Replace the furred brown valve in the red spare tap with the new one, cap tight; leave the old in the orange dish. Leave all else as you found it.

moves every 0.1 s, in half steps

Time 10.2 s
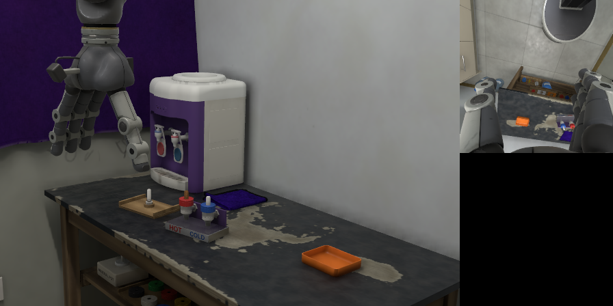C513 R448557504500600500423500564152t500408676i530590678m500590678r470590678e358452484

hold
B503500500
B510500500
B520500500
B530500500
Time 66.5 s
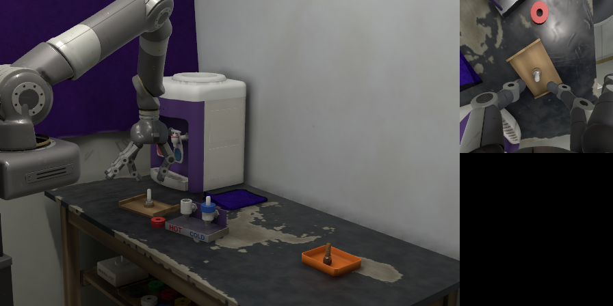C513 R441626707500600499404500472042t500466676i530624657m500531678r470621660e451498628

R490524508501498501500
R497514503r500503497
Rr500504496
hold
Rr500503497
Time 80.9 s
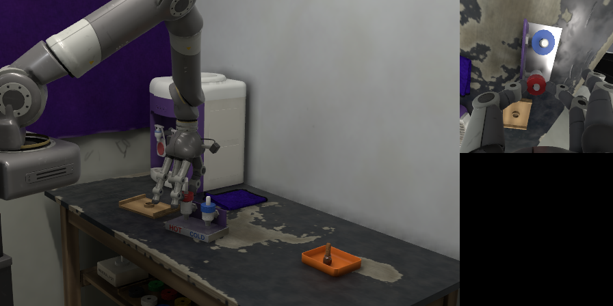C513 R473625666500600500446500416032t500471675i530594676m500526677r470599675e467490593

R500510500
R500510500
R500510500
R500508500
R500500500
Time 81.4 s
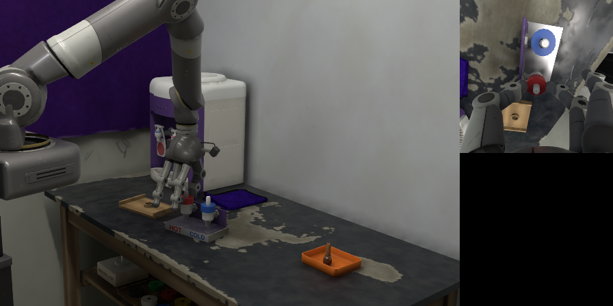C513 R473628666500600500446500416032t500471675i530594676m500526677r470599675e468491594

hold
hold
hold
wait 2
R500500500501510499500
R500500500501522499500
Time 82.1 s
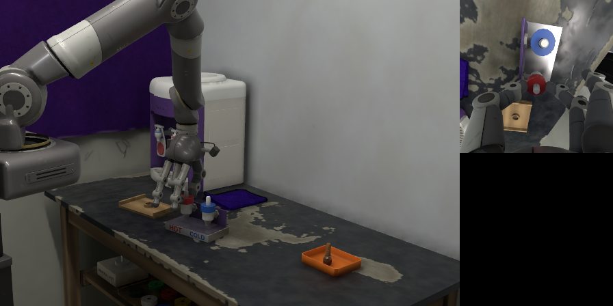C513 R473628666500600499446499416032t500471675i530594676m500526677r470599675e467491594

R500500500501538499500
R500500500500558500500
R500502500500580500500
R500502500501594499500
R500500500501600499500
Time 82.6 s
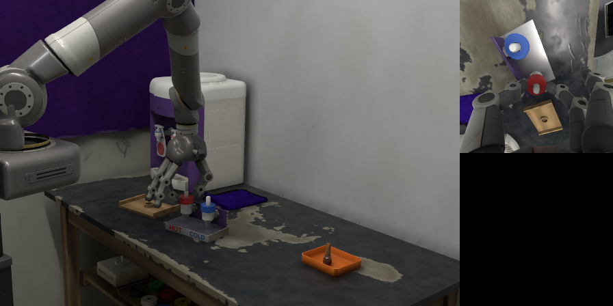C513 R473628666500600500409500458032t500471675i530594676m500526677r470599675e464488598

R500502500500600500500
R500502500500602500500e482488516
R500500500501602499500
R500502500501602499500
R500502500499600499500
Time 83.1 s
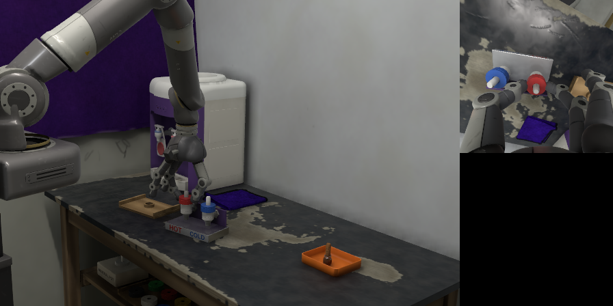C513 R473628666500600501421499561032t500471675i530594676m500526677r470599675e458484603

R500502500499600499500
R500502500500602500500
R500502500500600500500
R500502500500600500500
R500502500500602500500e480494522
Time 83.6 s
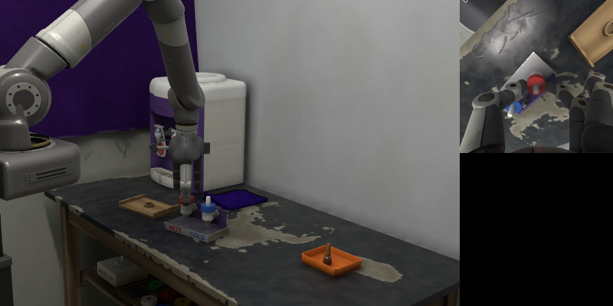C513 R473628666500600501506499600032t500471675i530594676m500526677r470599675e451480610

R500502500499602501500
R500502500499600501500
R500502500500600500500
R500502500500602500500
R500502500499598501500
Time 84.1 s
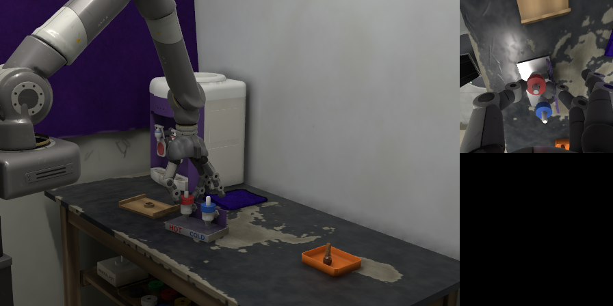C513 R473628666500600501587499549032t500471675i530594676m500526677r470599675e444478616

R500502500499580501500
R500502500500556500500
R500502500500528500500
hold
R500502500499500501500
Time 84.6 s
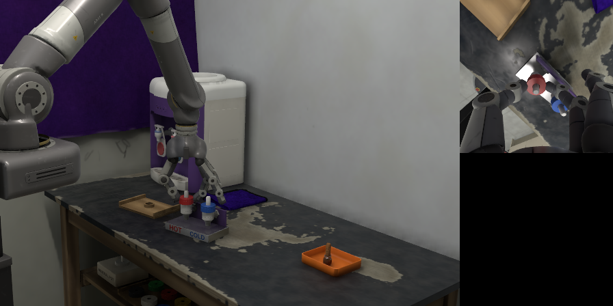C513 R473628666501600501600499506032t500471675i530594676m500526677r470599675e439478620

hold
hold
Rt500522492m500467487
R500502500499496501500t500508498m500488497
R500502500499494501500t500499500m500501500
R500502500500488500500t500498500m500502500
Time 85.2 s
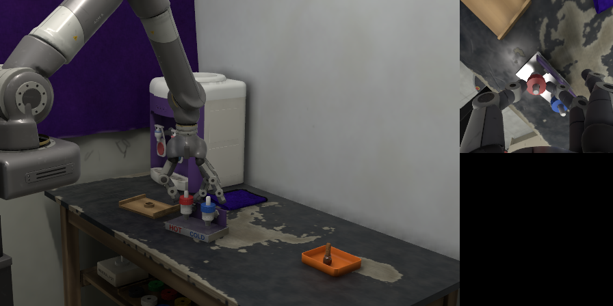C513 R473628666500600500600500507034t500470675i530594676m500528677r470599675e439478620

R500502500500472500500t500497500m500502500
R500502500500452500500t500496500m500503500
R500502500500428500500t500494500i500513493m500505500r500512492
R500500500499408501500t500494500i500520489m500506500r500515491
R500498500499400501500t500497501m500504501r500516490
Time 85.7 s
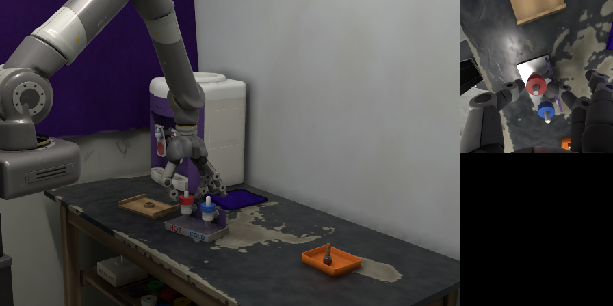C513 R473628666500600500581500559046t500464675i530605671m500533677r470608670e444479617

R500500500501398501500i500517489r500515489
R500500500501398501500i500512491r500508493
R501500499500400500500i500509493r500506495e532512470
R500500500500400500500r500505496
R500500500500400500500r500505496
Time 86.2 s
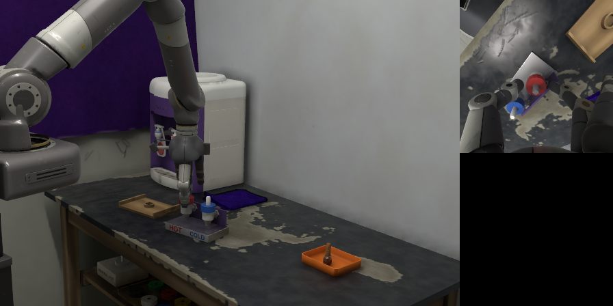C513 R473628666500600500495500600049t500463676i530624658m500536678r470621661e452481609

R500500500500400500500i500501499r500504496
R499500499500400500500
R500500500500400500500
R500500500500400500500
R500500500500400500500
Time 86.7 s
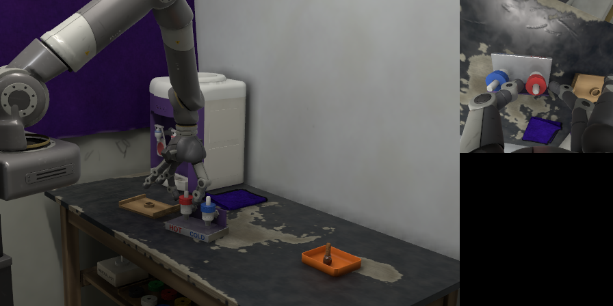C513 R473628666500600500414500551049t500463676i530625657m500535678r470624657e459485602

R500500500500400500500
R500500500500400500500
R500500500500400500500
R500500500500400500500e523518480
R499500499500402500500
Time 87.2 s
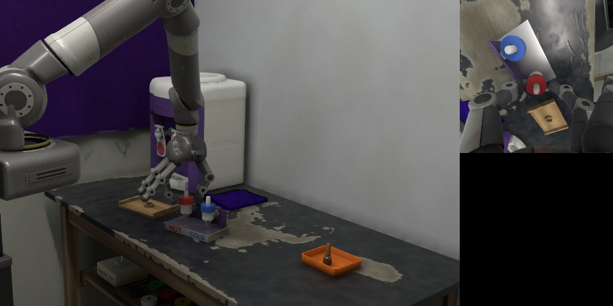C513 R473628666500600500410500457049t500463676i530625657m500535678r470625657e465489597

R500500500500420500500
R500500500500444500500
R500500500500472500500
R501500499500492500500
hold
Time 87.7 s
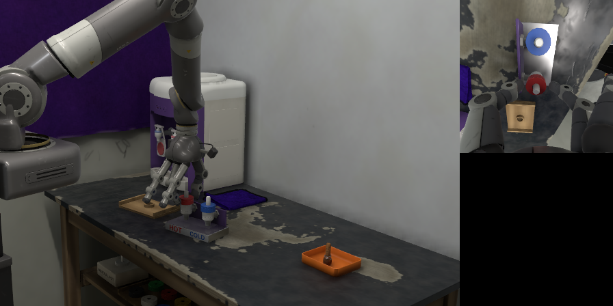C513 R473628666500600500438500421049t500463676i530625657m500535678r470625657e467491595

hold
R500500500500502500500t500505500m500495500
R500500500500504500500t500508500m500492500
R500500500500506500500t500508498i500498502m500488497r500498502
R500500500500510500500t500503500i500501500m500497500r500501500
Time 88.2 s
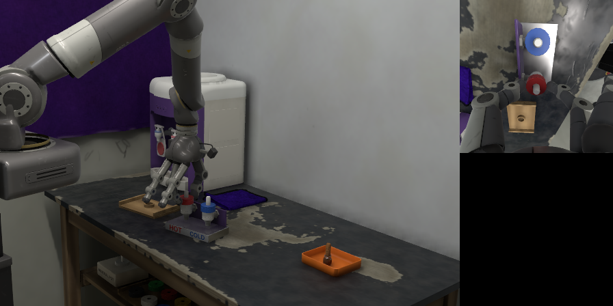C513 R473628666500600500436500423037t500468676i530624657m500529678r470624657e467491595

R500500500500526500500t500503499m500495499r500500501
R500498500500546500500t500515496i500498502m500478493r500496504
R500500500500570500500t500526491i500493506m500462484r500493506
R500500500500590500500t500530488i500490508m500456478r500493506e486490512
R500500500500596500500i500491507r500492506
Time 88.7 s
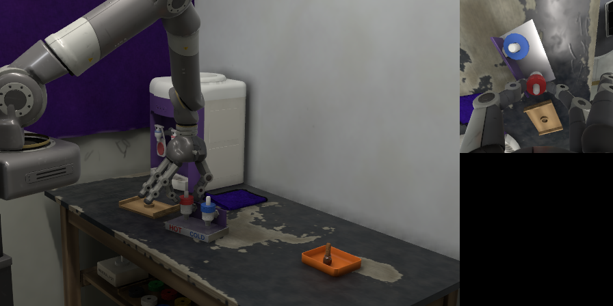C513 R473628666500600500406500467033t500471675i530619662m500527678r470619662e465488597

R500500500500598500500t500530488i500492506m500456478r500492506
R500500500500598500500i500492505r500492506
R500500500500598500500i500492505r500492505
R500500500500598500500i500492505r500492505
R500500500499598499500t500529488i500492505e481490521
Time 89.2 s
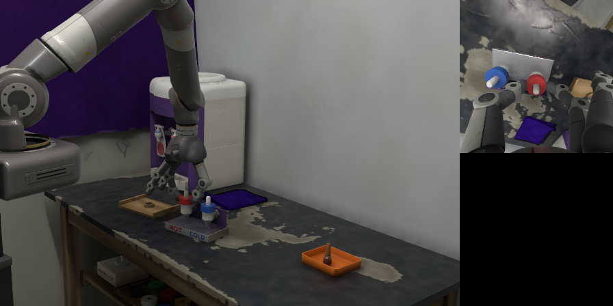C513 R473628666500600500419499558032t500471675i530607670m500527678r470607671e459484603

R500500500499596499500i500492504r500494503
R500500500500598500500
R500500500500598500500i500496502m500457479r500495503
R500500500500598500500i500496502r500495502
R500500500500596500500
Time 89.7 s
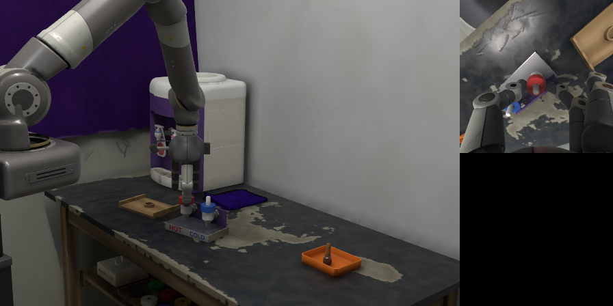C513 R473628666500600500501500600032t500471675i530598675m500527678r470600674e452481609

R500502500500598500500
R500502500500598500500i500498500r500497501
R500500500500596500500
R500502500499596501500
R500502500499594501500
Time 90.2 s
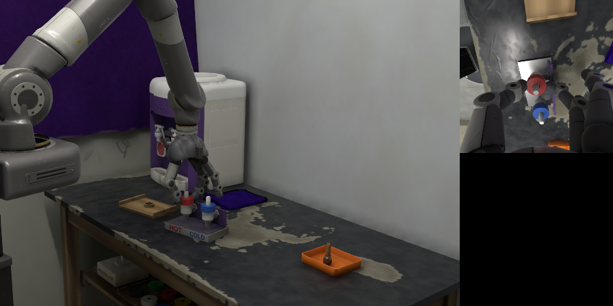C513 R473628666500600501576500565032t500471675i530594676m500527678r470595676e445479616

R500500500499578499500
R500500500499556499500
R500502500500530500500
hold
hold
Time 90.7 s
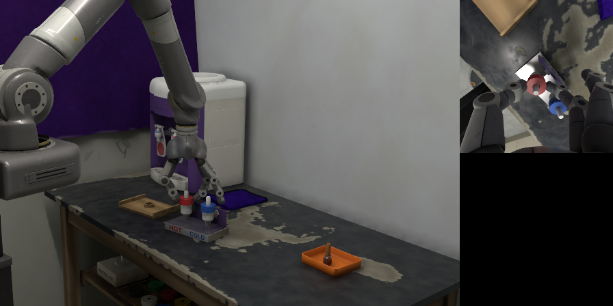C513 R473628666500600500599500515032t500471675i530594676m500527677r470595676e440478619

Rt500522492m500466486
R500500500500496500500t500508498m500488497
R500500500500494500500t500499500m500501500
R500502500500488500500t500498500m500502500
R500502500500472500500t500497500m500503500
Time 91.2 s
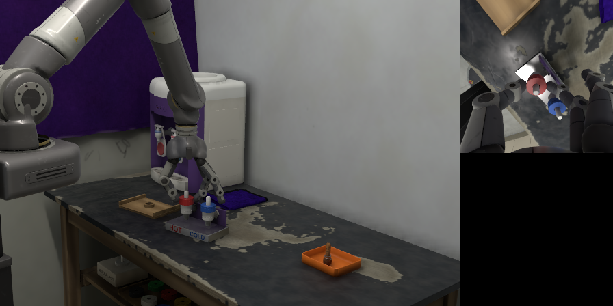C513 R473628666500600500598499521037t500469676i530594676m500529678r470595676e441478619

R501500499499454501500t500496500m500503500
R501500499499430501500t500494500i500514493m500505500r500514493e529506477
R501500501500410500500i500520489r500517491
R500500500500402500500t500497500r500517490
R497500500500402500500i500517488r500516489
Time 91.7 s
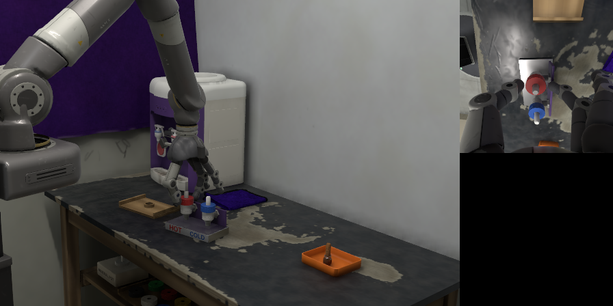C513 R473628666500600500560500580048t500463676i530611667m500535678r470610668e447480614

R500500500501404501500r500514490
R500500500500402500500i500509493r500510492
R500500500500402500500i500505496r500505495
R499500501500402500500
R500500500500404500500
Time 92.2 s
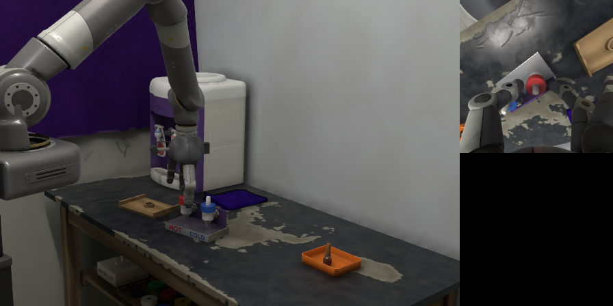C513 R473628667500600500469500595048t500463676i530624658m500535678r470623658e454482607

R501500499500404500500r500501499
R500500500500404500500
R499500499500404500500r500501500e529518477
R500500500500402500500
R501500499500402500500
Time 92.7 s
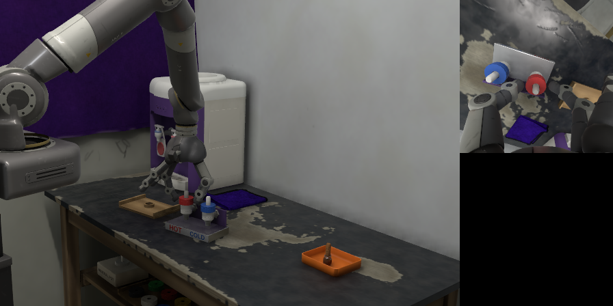C513 R473628666500600500405500530048t500463676i530624657m500535678r470626656e461486601

R500500500500402500500
R500500500500404500500
R500502500500404500500
R500500500500406500500
R500500500500422500500
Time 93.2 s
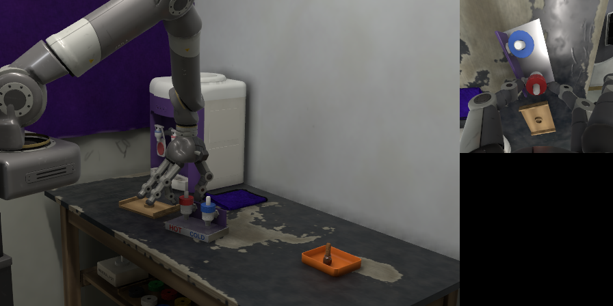C513 R473628666500600500420500441048t500463676i530624657m500535678r470625657e466490596

R500500500500444500500
R500500500500472500500
R500500500500492500500
hold
hold
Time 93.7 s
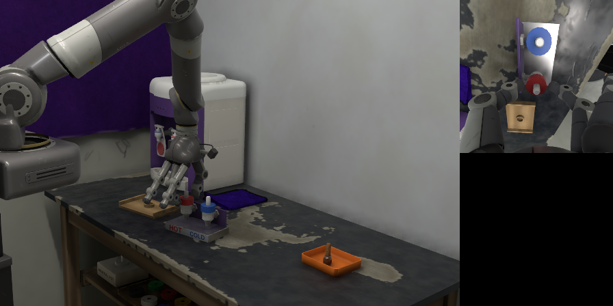C513 R473628666500600500438500421048t500463676i530624657m500535678r470625657e467491595

R500500500500502500500t500504500m500496500
R500500500500504500500t500511500m500489500
R500500500500506500500t500507499i500498502m500489498r500498501e503502497
R500500500500510500500t500502500i500501499m500498500r500499500e501502499
R499500499500526500500t500506499i500499501m500489497e497498503
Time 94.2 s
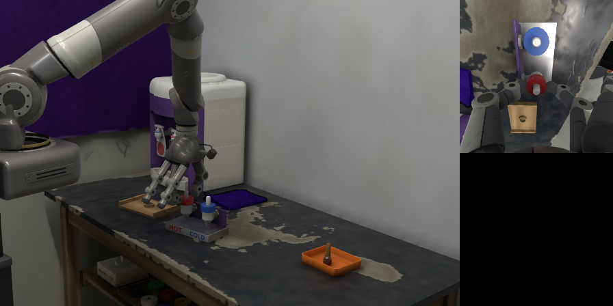C513 R473628666500600500432500426038t500468676i530624658m500529678r470623658e468491595

R500500500500546500500t500518495i500495504m500472490r500495504
R500500500500570500500t500529489i500493506m500458480
R500500500500590500500t500530487i500492506m500457478r500492506
R500500500500598500500t500530488i500492506m500455478r500492506
R500500500500598500500i500492506m500456478r500492506
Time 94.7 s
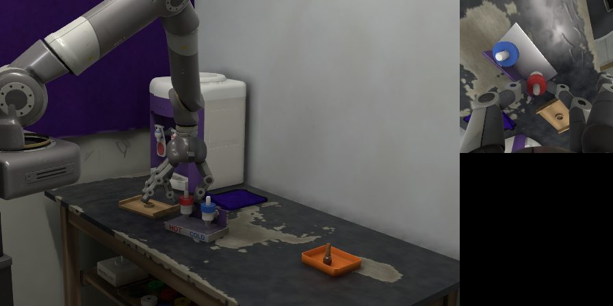C513 R473629666500600500400500495033t500471675i530614665m500527678r470614665e464488598

R500500500500598500500i500492505r500492505e482488516
R500500500499598501500i500492505r500492505
R500500500499596501500i500492505r500492505
R500500500500596500500i500492505r500493504
R499500499500598500500i500492505r500493504
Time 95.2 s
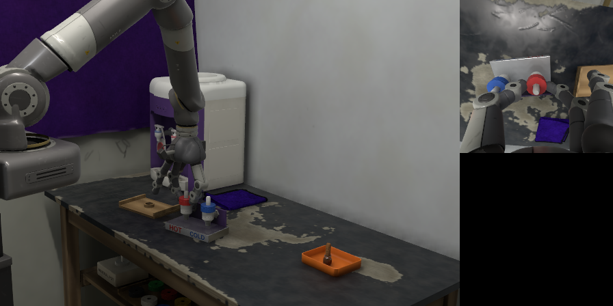C513 R473629666500600500438500579033t500471675i530602673m500527678r470603672e458484604

R500500500500598500500i500494503r500492504
R500500500500598500500
R499500501500598500500r500495503e478490518
R499500501500596500500i500498501
R500500500500596500500
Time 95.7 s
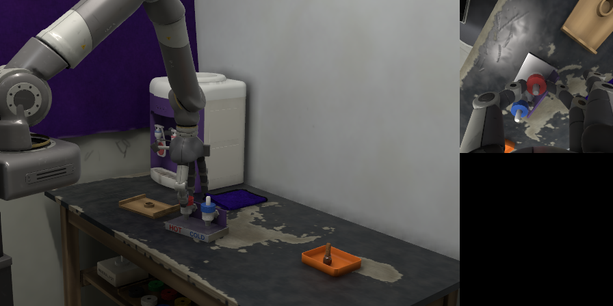C513 R473629666500600500529500596033t500471675i530597676m500527677r470595676e451481610

R500500500500598500500
R499500501500598500500
R500500500500598500500
R500500500500594500500
R499500501500576500500
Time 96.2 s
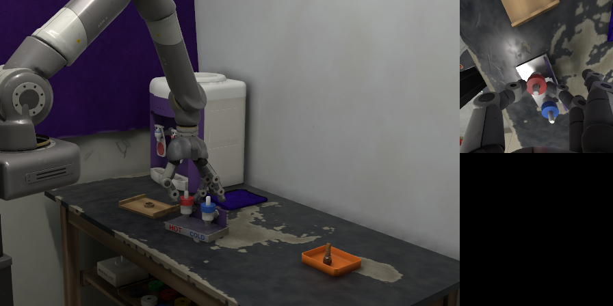C513 R473629666499600500591501541033t500471675i530596676m500527677r470595676e444479617

R500500500501554499500
R500500500501530499500
hold
hold
Rt500523492i500499500m500465486
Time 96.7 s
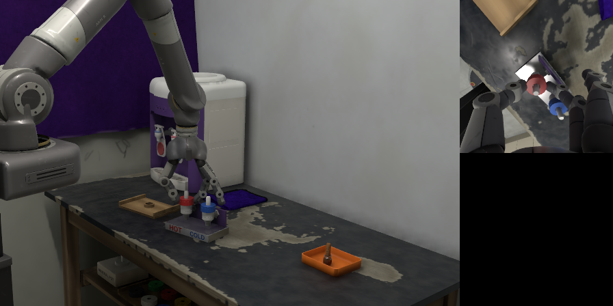C513 R473629666500600501599500516033t500471675i530596676m500527678r470595676e441479619

R500500503500496500500t500508498m500487497
R500500503500494500500t500499500i500501500m500501500
R501500501500490500500t500498500i500501500m500502500
R500500500500472500500t500497500m500503500
R500502500500452500500t500497500m500503500
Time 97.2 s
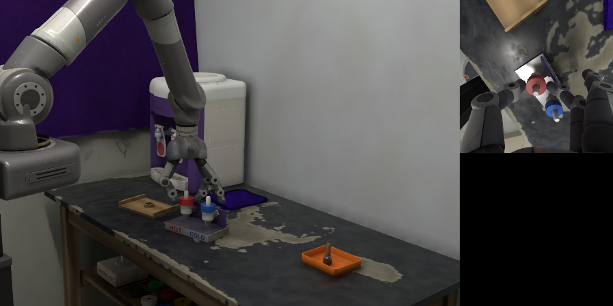C513 R473629666500600500596500528038t500468676i530596676m500530678r470595676e442479618

R500502500500430500500t500494500i500514492m500505500r500514492e526506480
R500500500500412500500i500521487r500519489
R500500500500404500500t500497500i500520487r500520488
R500500500500402500500i500514490r500517488
R500500500500402500500i500510492r500512491
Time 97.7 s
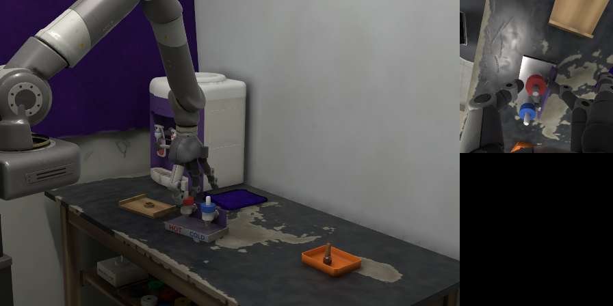C513 R473629667500600500535500594048t500463676i530619662m500535678r470618662e449481612

R500500500500402500500
R500500500500402500500i500504496r500504497
R500500500500404500500
R500500500500404500500
R499500499500402500500i500501499r500501499
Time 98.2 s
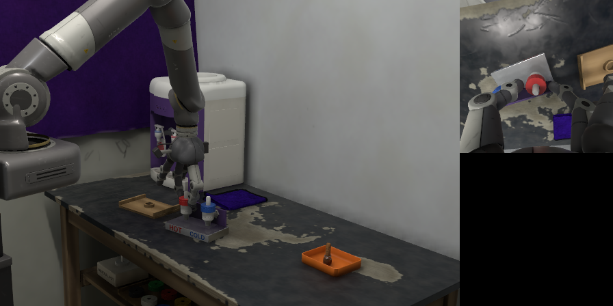C513 R473629666500600500452500588048t500463676i530624657m500535678r470623658e456483606

R499500499500402500500r500502498e527516476
R500500500500404500500
R500500500500404500500
R500500500500402500500
R500500500500402500500
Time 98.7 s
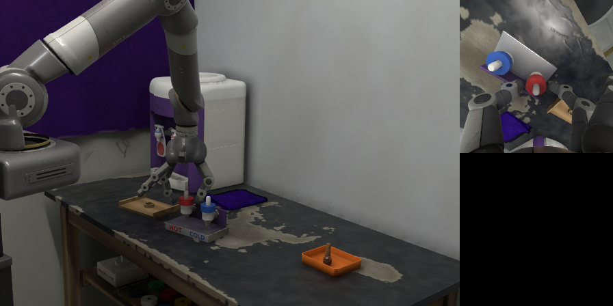C513 R473629666500600500400500502048t500463676i530624657m500535678r470623659e463487600

R500500500500404500500
R501500499500404500500
R500500500500406500500
R500500500500422500500e516514485
R500500500500444500500
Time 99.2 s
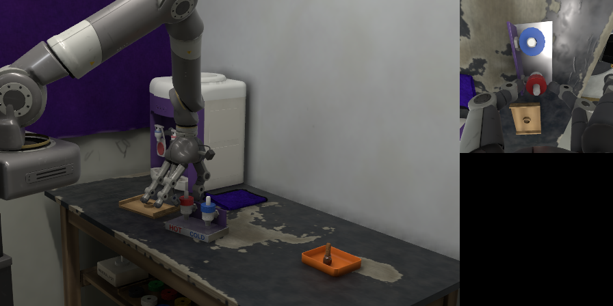C513 R473629666500600500432500427048t500463676i530624657m500535678r470623659e468491595

R500500500500472500500
R500500500500492500500
hold
hold
Rt500504500m500496500r500502498
R499500501500504500500t500511500m500489500
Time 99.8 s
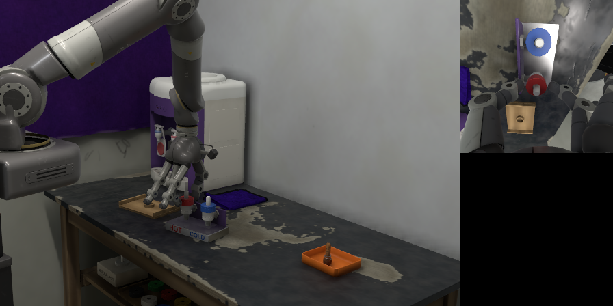C513 R473629666500600500438500421048t500463676i530624657m500534678r470623659e468492595

R500500500500506500500t500507498i500498502m500489497r500501499
R500500500500510500500t500502500i500501500m500498500r500503498
R500500500500526500500t500506499i500499501m500489497r500502498
R500500500500546500500t500518495i500494505m500472490r500499501
R500500500500570500500t500528489i500493506m500457480r500492506
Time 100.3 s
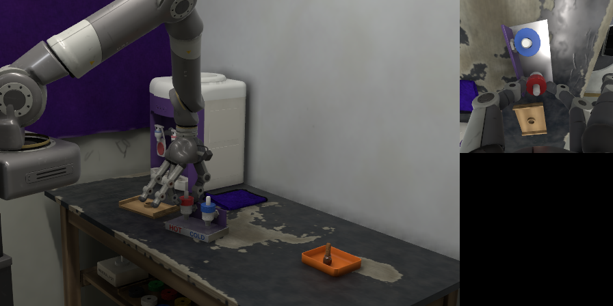C513 R473629666500600500418500443034t500470675i530621660m500527678r470623659e467491596

R500500500500590500500t500530488i500492506m500456478r500493506
R500500500500598500500i500492506m500456478r500492506e485486514
R500498500500598500500i500492506r500492506
R500498500500598500500i500492505r500492506
R500500500500598500500i500492505r500492505
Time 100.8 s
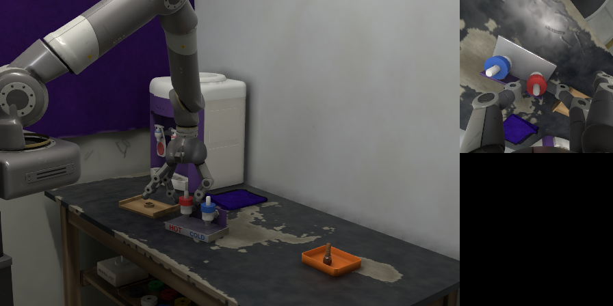C513 R473629666500600500403500524033t500471675i530611668m500527677r470611668e462487600

R499500499500598500500i500492505r500492505
R500498500500598500500i500492505r500495503e478488518
R500500500499598499500i500492505r500494503
R500500500500598500500
R499500501500596500500
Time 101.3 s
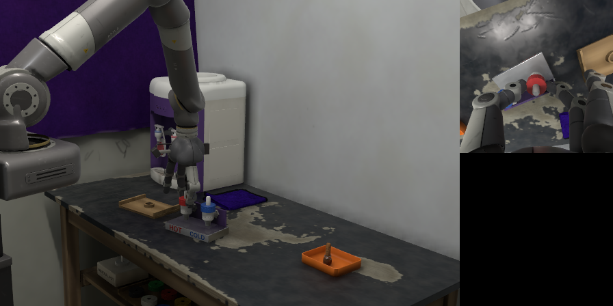C513 R473629666500600500463500593033t500470675i530599675m500527677r470601674e456483606

R500500500500596500500r500496502
R500500500500598500500
R499500501500598500500r500496502e478492521
R499500501500598500500
R500500500500598500500
